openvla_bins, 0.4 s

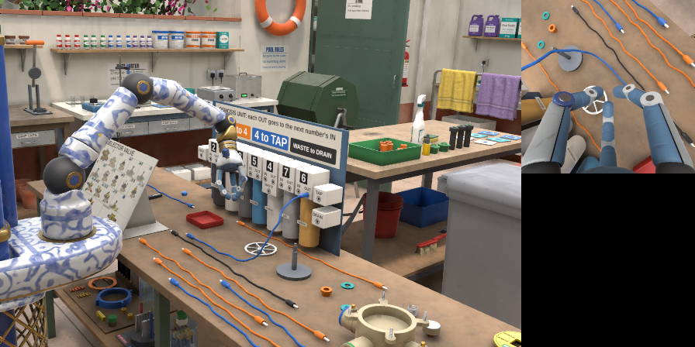R -86 70 1816, 13 95 -30, -81 27 52, 18, tips 0 -17 146, 15 8 146, -15 9 147. Base. Camera 741, 4 -96 -26

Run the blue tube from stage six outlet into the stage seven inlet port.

100 146 145 141 196 186 33 128 128 128 128 128 128 128 128 128 128 128 128
